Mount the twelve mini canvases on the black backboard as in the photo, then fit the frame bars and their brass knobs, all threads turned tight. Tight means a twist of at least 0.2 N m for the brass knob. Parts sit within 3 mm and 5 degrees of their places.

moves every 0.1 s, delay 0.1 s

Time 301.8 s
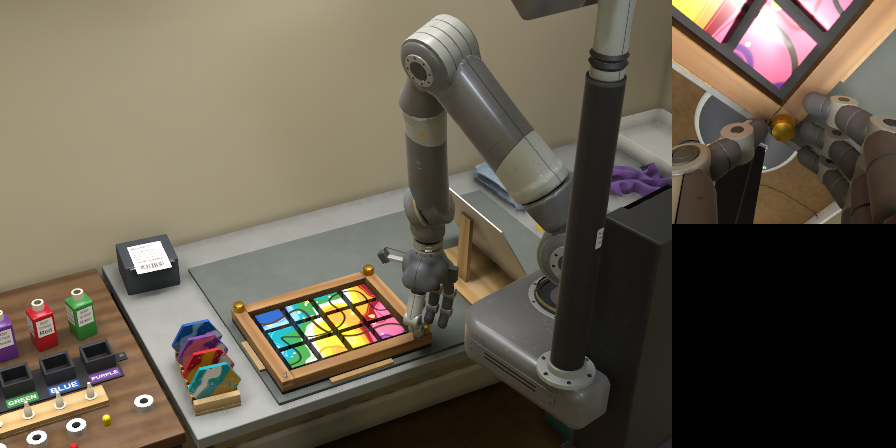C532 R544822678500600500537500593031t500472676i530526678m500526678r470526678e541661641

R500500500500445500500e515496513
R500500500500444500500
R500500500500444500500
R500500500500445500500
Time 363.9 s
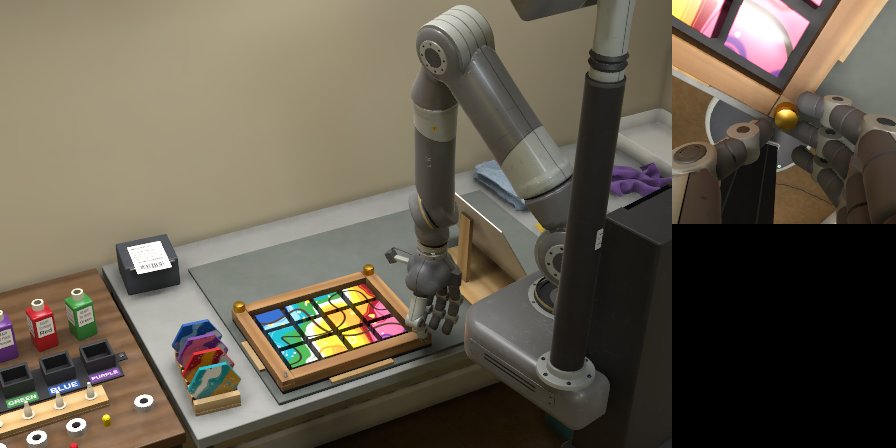C532 R546822676500600500559500581018t500478676i530520678m500520678r470519678e548659646

R500500500500501500500t500505500i500496500m500501500
Rt500505500i500496500r500495500
R500500500500501500500t500499500i500496500r500495500
R500500500500502500500t500499500i500501500r500495500
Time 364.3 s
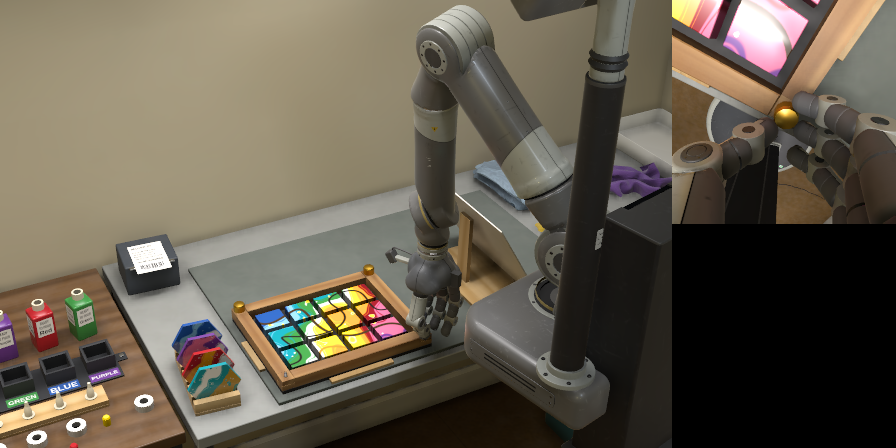C532 R546822675500600500560500580014t500482676i530516678m500520678r470514678e548659646

R500501500500503500500i500501500r500495500
R499501500500504500500t500502500i500499500m500499500r500501500
R499501500500504500500t500510496i500494498m500495498r500497498
R500501500500504500500t500519492i500489497m500490497r500493497
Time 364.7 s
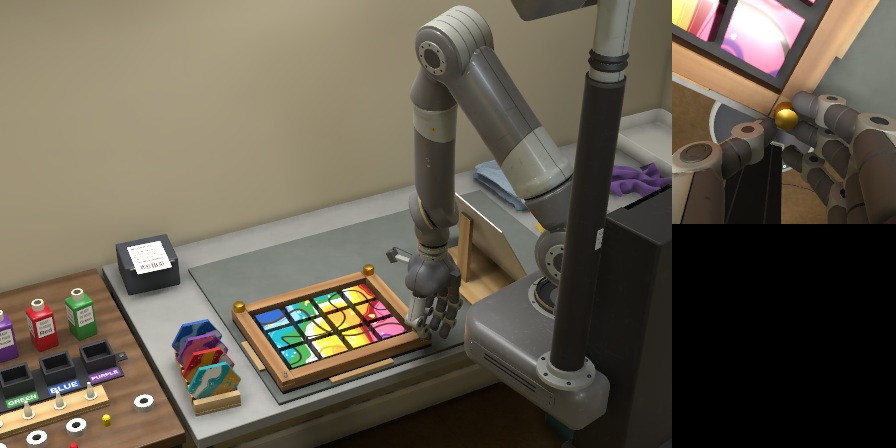C532 R546822675500600500564500577015t500481676i530516678m500520678r470509678e547659646

R500502500500504500500t500521490i500488496m500488496r500491496
R500502500500505500500t500520490i500489496m500488496r500492497
R500502500500506500500t500522489i500488495m500487495r500495497
R500502500500506500500t500521490
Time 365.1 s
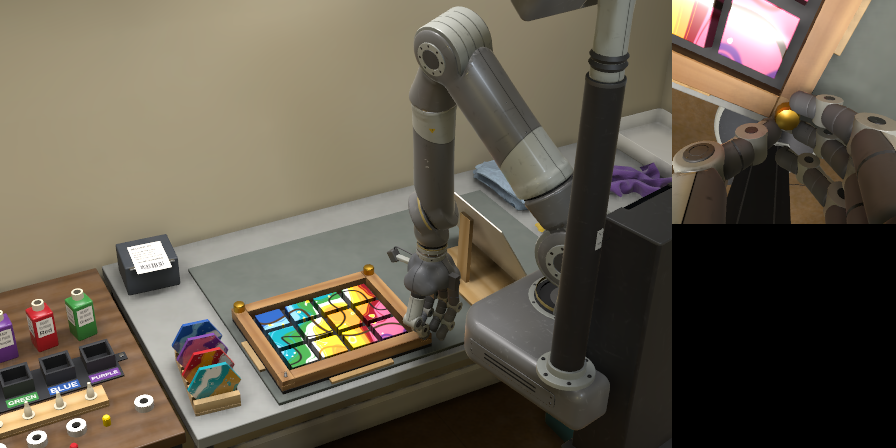C532 R546823675500600500569500573010t500485675i530513678m500518678r470502674e547659646

R500502501500506500500
Rm500486495
hold
hold
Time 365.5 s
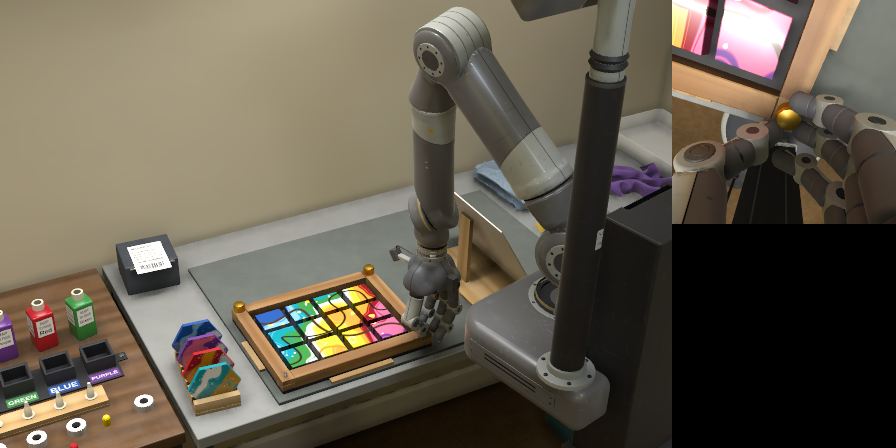C532 R546823675500600500574500568009t500487674i530513677m500519678r470499673e547659646

R500502501500506499500
R500502500500514499500
R499502500500521500500
R499502500500527500500
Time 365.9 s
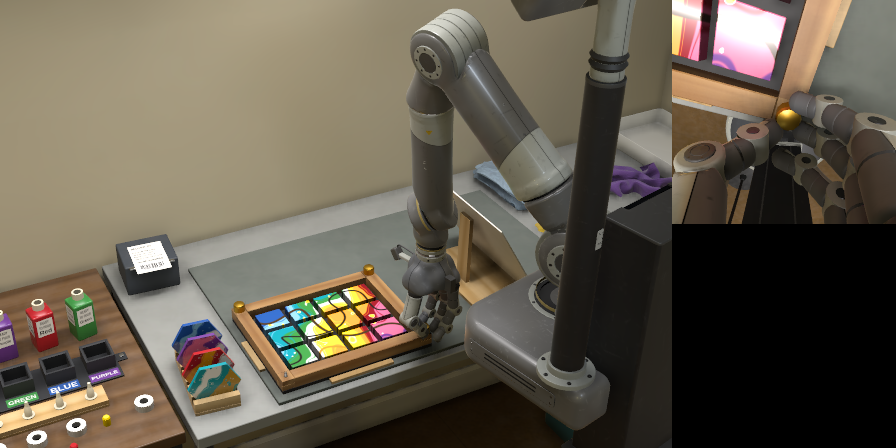C532 R545823675500600500580500560008t500487674i530513677m500519678r470499673e545660644

R499502500500530499500
R499502500500531499500t500518492m500484494
R499502500500532500500
R500502499500532500500i500492496m500481492
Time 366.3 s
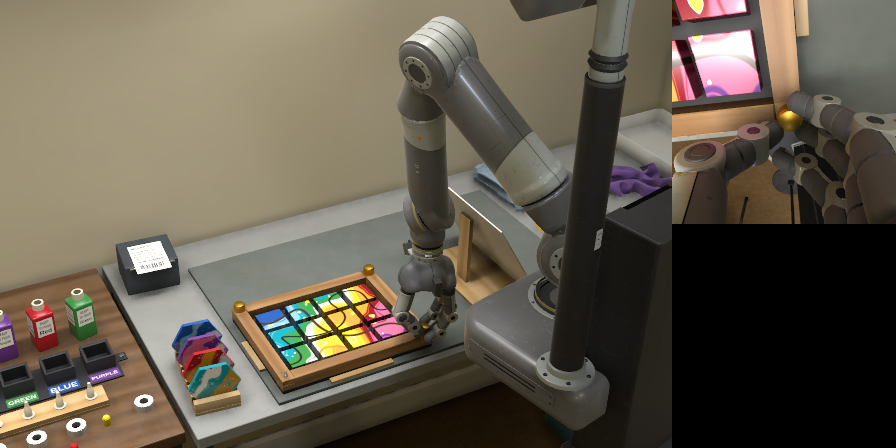C532 R544823675500600500596500528010t500488674i530512677m500521679r470499673e540661639

R500502499500531499500
R501500500500495500500t500517492i500495498m500478491
hold
Rm500482493
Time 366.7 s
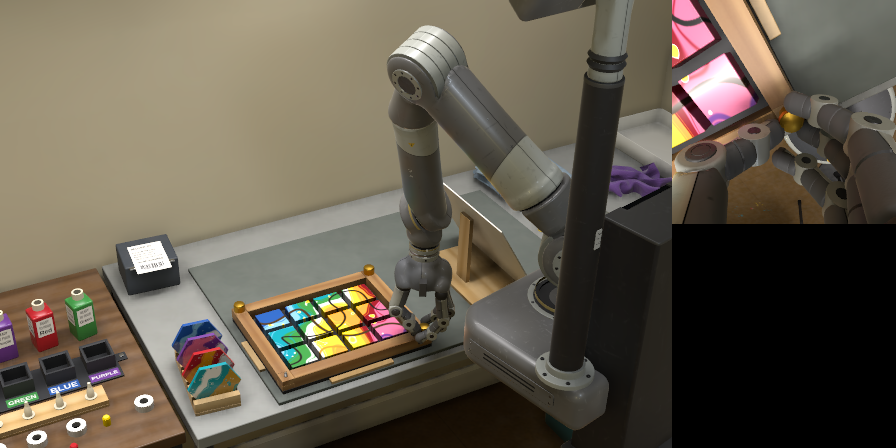C532 R542823675500600500600500499011t500488674i530510676m500523679r470499673e537663637

Rt500517492i500493498m500481493r500499500
hold
hold
R501500500500500500500
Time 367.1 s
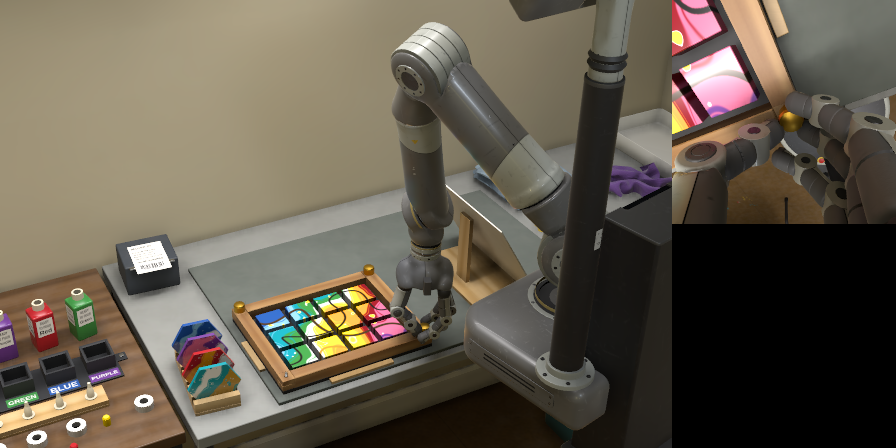C532 R543823675499600498600501501011t500488674i530510676m500523679r470499673e538663637

hold
hold
hold
Rt500514494i500495498m500483494
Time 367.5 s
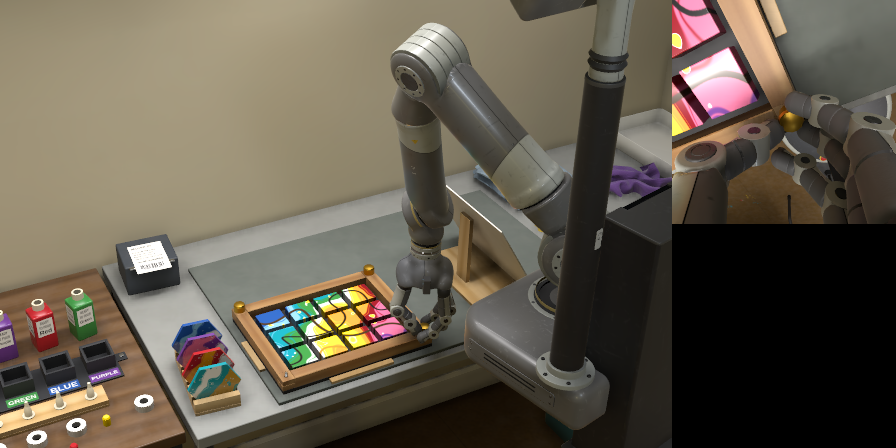C532 R543822675499600497600501499012t500488674i530509677m500523679r470498673e537663638

R501500499502497500500t500506498i500498499m500493498
R501500499503495500500t500499500i500501500m500501500r500501500
R501500499503495500500t500498500i500502500m500502500r500502500
Rt500497500i500503500m500503500r500504500
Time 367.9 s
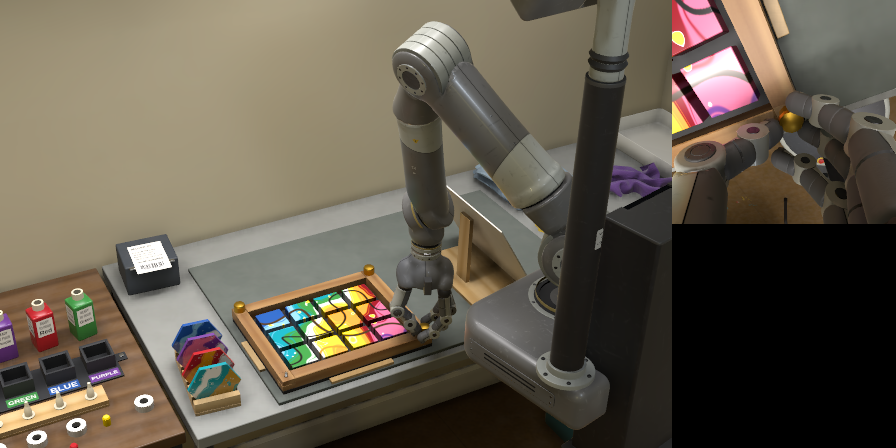C532 R543822675499600499600501502014t500487674i530510677m500524680r470499673e538662638

Rt500497500i500504500m500504500r500505501
Rt500488501i500513501m500509499r500518503
Rt500484501i500516501m500507499r500520504
Ri500519501m500502499r500520504
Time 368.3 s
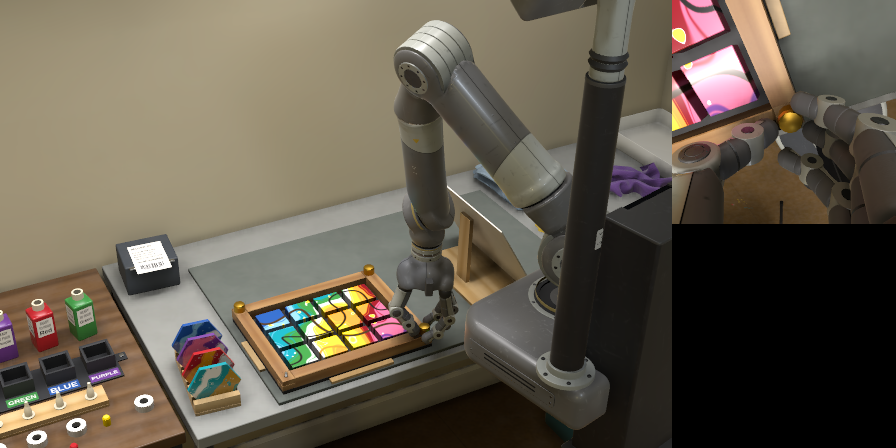C532 R543823675499600500600501504023t500482675i530515677m500529680r470505674e539662638

Rt500490500i500509500m500496499r500513502
Rt500496500i500502500r500508501
R500499500r500504501
Rt500501501r500502501
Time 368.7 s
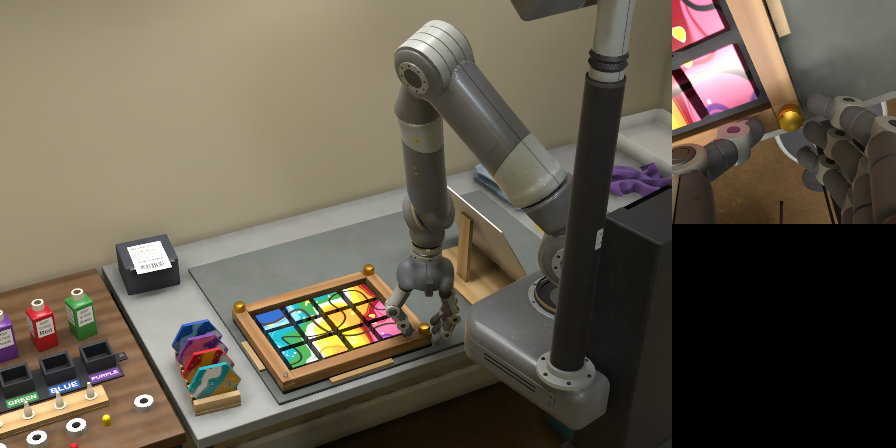C532 R543822675499600500600501504037t500469675i530529678m500529678r470526677e539662638

R500499500
Rt500502500
R500499500
Rt500501500
hold
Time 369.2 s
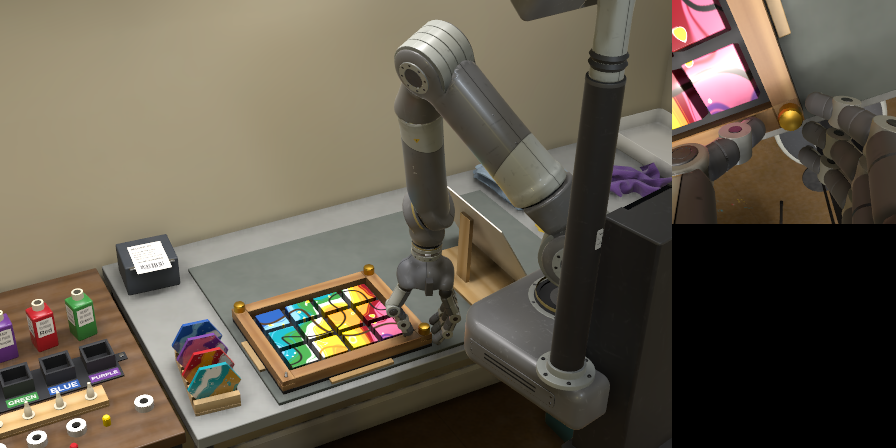C532 R543822675499600500600501504035t500470676i530528678m500528678r470527678e539662637

hold
R500500500500499500500t500501500i500501501
R501500500500497500500t500504499i500499500m500497499r500497499
R501499500500493500500t500502500i500498500m500498500r500499500
R501499500500488500500t500504499m500498500r500498500
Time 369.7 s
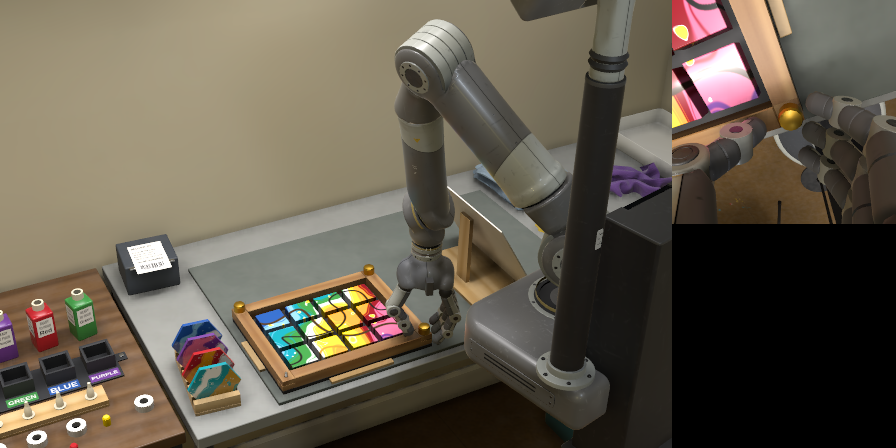C532 R543822675499600500600501506033t500471676i530529678m500528678r470527678e539661637

R502500500500480500500t500499500i500498500r500500501
R504500500500471499500t500499500
R504500502500461499500
R503500505499455500500
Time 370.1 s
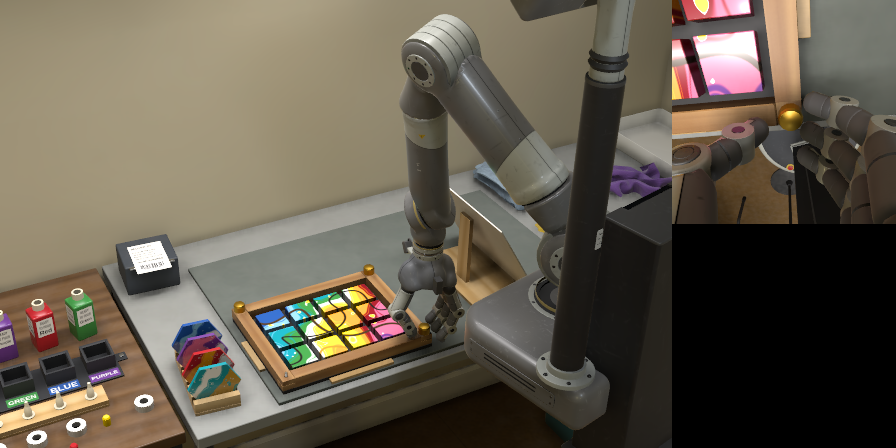C532 R544822675500600500593500536030t500473675i530526678m500526678r470526678e542660640

R502500506499453500500
R501500506500452500500
R500500504500452500500
R501500503500452500500
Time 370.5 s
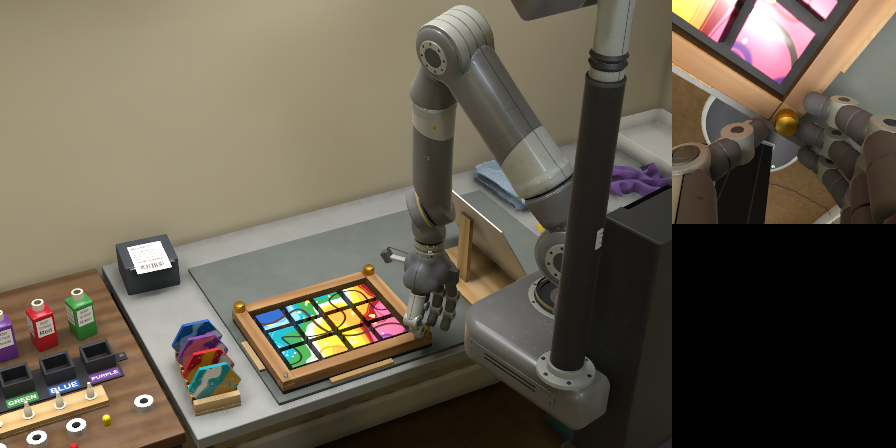C532 R545822677500600500545500589030t500472675i530526678m500526678r470526679e549659647

R502500503500452500500
R504499503499454500500
R504499504499460500500
R504500504500469501500
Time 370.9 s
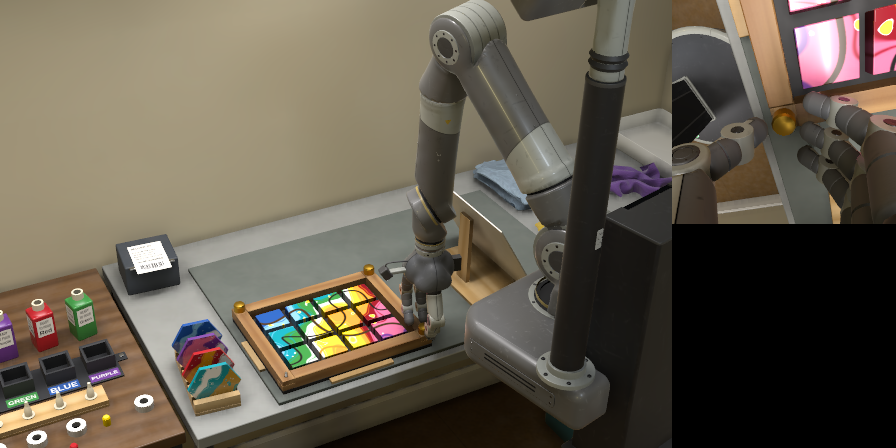C532 R545822678501600500481500598030t500472675i530526678m500526678r470526679e554658652

R502500502500483501500
R501500500500495500500
hold
hold
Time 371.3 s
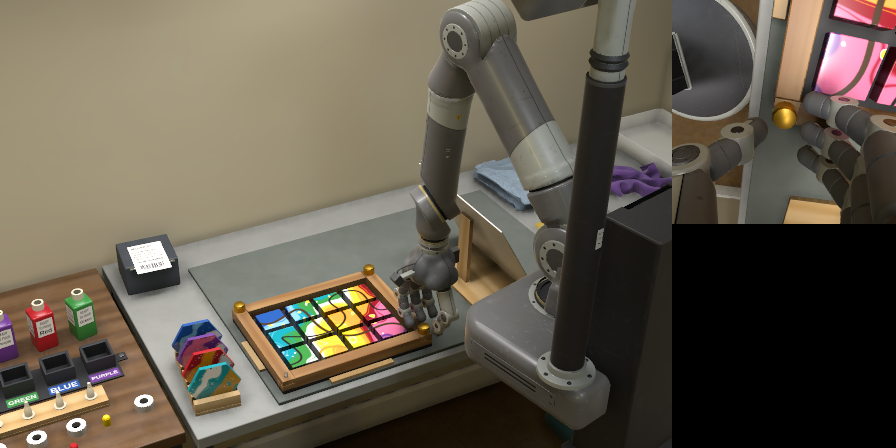C532 R547822679500600500445500583030t500472675i530526678m500526678r470526679e558657655

R500501500t500504500i500496500m500495500r500494499
hold
R500501500i500496500r500494499
Rt500504500i500496500m500495500r500495500
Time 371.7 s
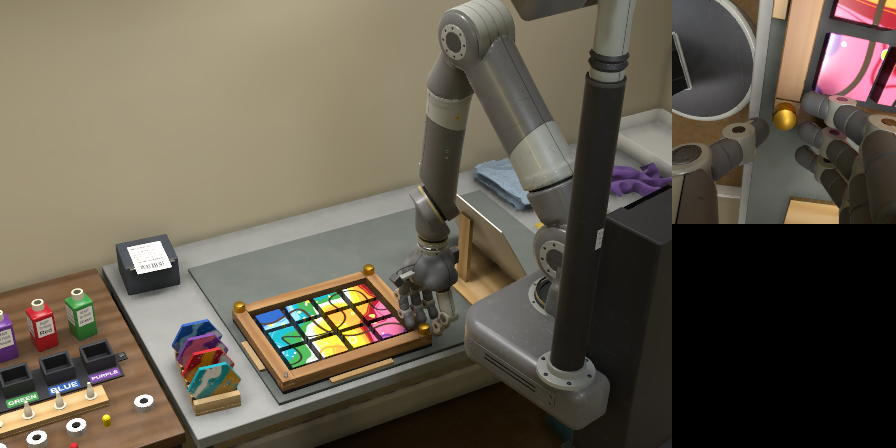C532 R547822679500600500445500584025t500474675i530523678m500523678r470522678e557658655

Rt500504500i500496500m500495500r500496500
R500500500500501500500t500504500i500496500r500496500
Rt500504500i500496500m500495500r500495500
Rt500504500i500496500m500501500
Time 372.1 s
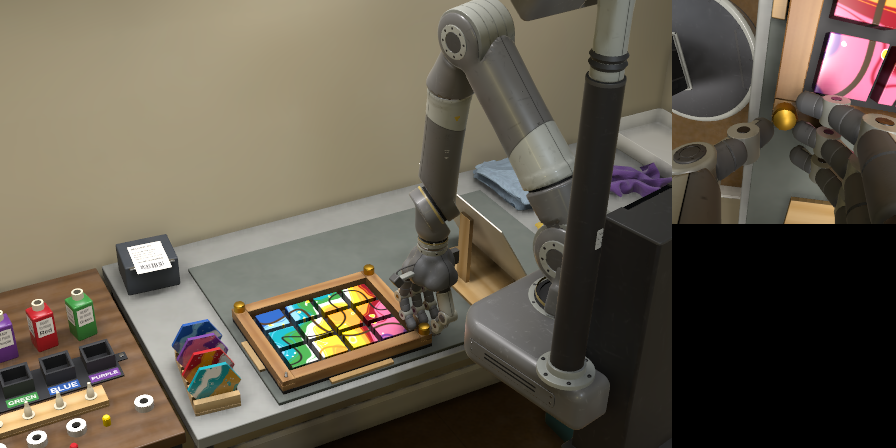C532 R547822679500600500446500584017t500478675i530519678m500518678r470517678e557658655

Rt500499500i500496500r500496500
Ri500496500m500501499r500495500
R500500500500501500500t500498500i500496500r500495500
Ri500496500r500495500
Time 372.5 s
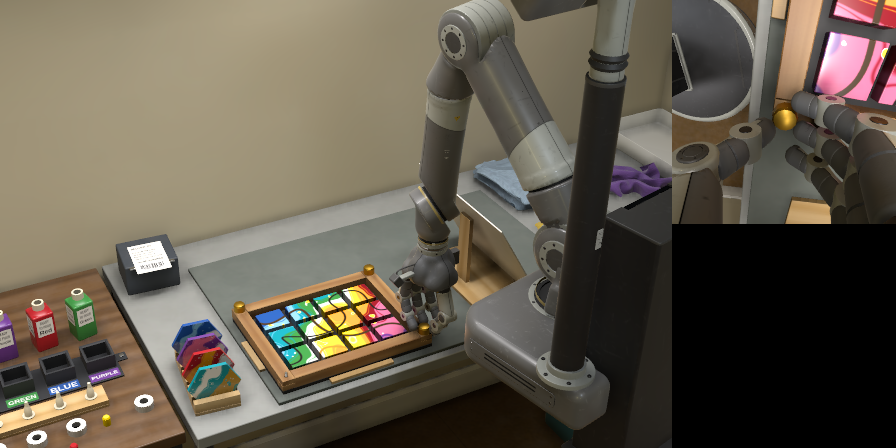C532 R547822679500600500446500584017t500479676i530515678m500519678r470512678e557658655

Ri500495500r500496500
R500500500500501500500t500503499i500499499m500499500r500499499
R500500499500502500500t500509497i500496498m500496499r500497498
R501501499500504500500t500511496i500496498m500495499r500496498
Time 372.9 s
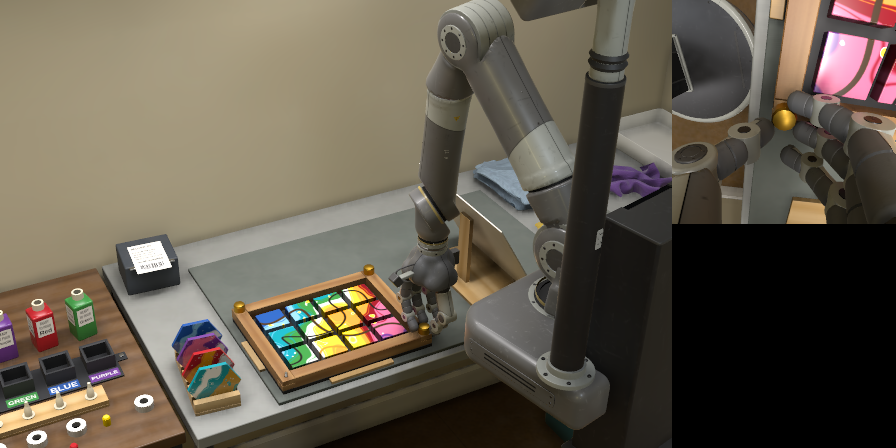C532 R547822679500600500447500585017t500478676i530512678m500519678r470508678e557658655

R501501499500506500500t500511496i500495498m500494498
R501501500500508500500t500511495i500493497m500492497r500496498
R500501500500510500500t500512495i500492497m500491497r500496498
R500502499500511500500t500513495i500492497m500490497
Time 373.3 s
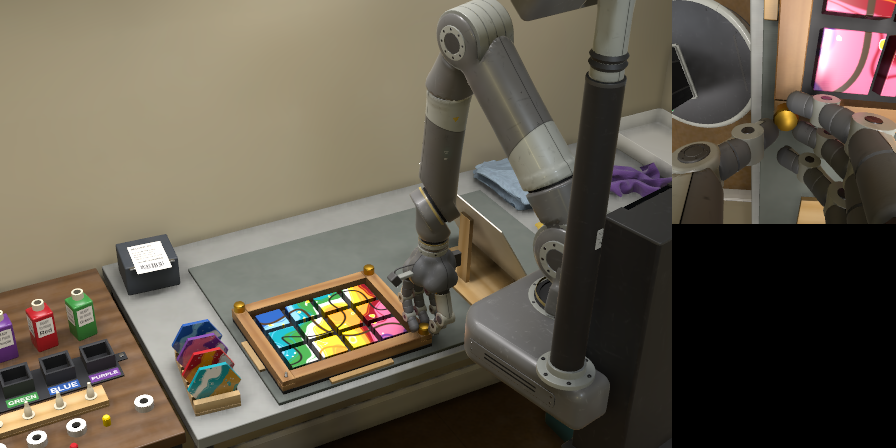C532 R547822679500600500455500589012t500483674i530511677m500518678r470504676e557658655

R500502499500513500500t500515494i500491497m500489496r500497499
R500502499500515500500t500517492i500491496m500488495r500496498
R500502499500515500500t500517492i500490496m500487495
R500502499500513500500m500486495
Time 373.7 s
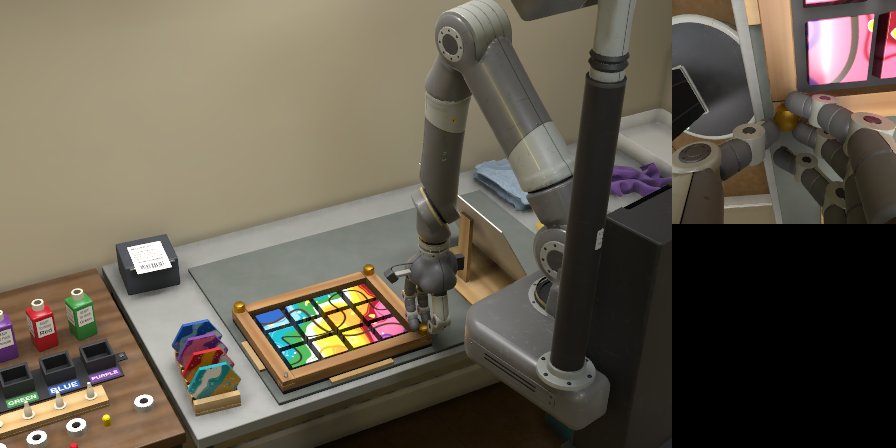C532 R547823678500600500474500596011t500484674i530509677m500518677r470500674e556658655

R500502500500508499500
hold
hold
R500503501500502500500
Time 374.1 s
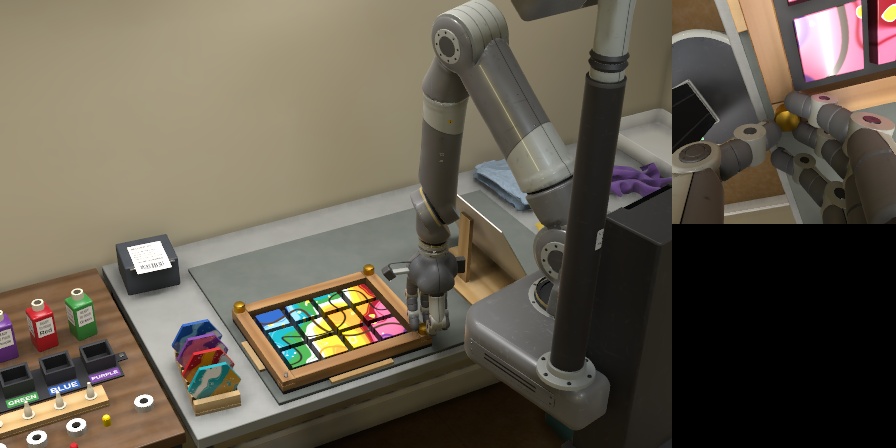C532 R547823678501600499485501599010t500485673i530509677m500519678r470498673e555658653

R500503500501510500500
R500502499501520500500
R500502498500527500500t500514494i500492497m500484494
R500503498500532500500
